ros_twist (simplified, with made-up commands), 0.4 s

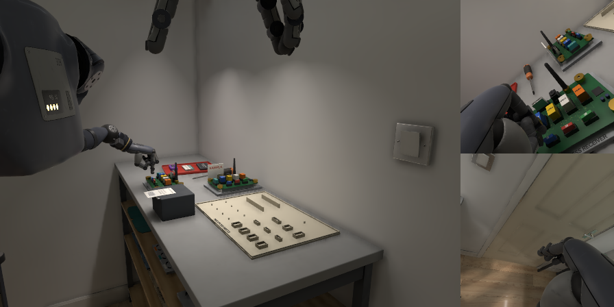R 400 -269 454, 0 0 -100, 100 0 0, 96, tips 15 -12 123, 21 106 124, 4 106 125, -13 107 122, -28 104 102. L 150 670 73, 24 10 -97, -89 -37 -25, 0, tips 21 -44 81, 17 -47 124, 6 -44 74, -10 -40 66, -22 -39 60. Base. Camera 390 -573 414, 6 97 -21, 100 -6 0

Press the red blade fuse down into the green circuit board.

right_twist: {linear: {x: 0.000, y: 0.000, z: 0.000}, angular: {x: 0.00, y: 0.00, z: 0.00}}
right_gripper: {position: 0.096}
right_thumb: {thumb_x: 0.000, thumb_y: 0.000, thumb_z: 0.000}
right_index: {index_x: 0.000, index_y: 0.000, index_z: 0.000}
right_middle: {middle_x: 0.000, middle_y: 0.000, middle_z: 0.000}
right_ring: {ring_x: 0.000, ring_y: 0.000, ring_z: 0.000}
right_little: {little_x: 0.000, little_y: 0.000, little_z: 0.000}
left_twist: {linear: {x: 0.020, y: -0.052, z: -0.017}, angular: {x: 0.00, y: 0.00, z: 0.00}}
left_gripper: {position: 0.000}
left_thumb: {thumb_x: 0.000, thumb_y: 0.000, thumb_z: 0.000}
left_index: {index_x: 0.000, index_y: 0.000, index_z: 0.000}
left_middle: {middle_x: 0.000, middle_y: 0.000, middle_z: 0.000}
left_ring: {ring_x: 0.000, ring_y: 0.000, ring_z: 0.000}
left_little: {little_x: 0.000, little_y: 0.000, little_z: 0.000}
cmd_vel: {linear: {x: 0.000, y: 0.000}, angular: {z: 0.000}}
